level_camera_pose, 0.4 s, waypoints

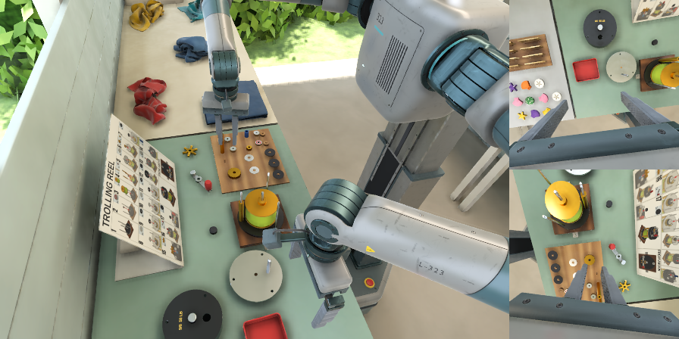R -64 682 737, 0 100 -1, -100 0 4, 33. L 122 608 242, 0 100 0, -23 0 97, 128. Base. Camera 874, 2 74 67, 100 -3 0
R484670434500600499400500504033 L530652311500600500477500597128 B500500500

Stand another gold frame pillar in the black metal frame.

R475685469500600500414500552033
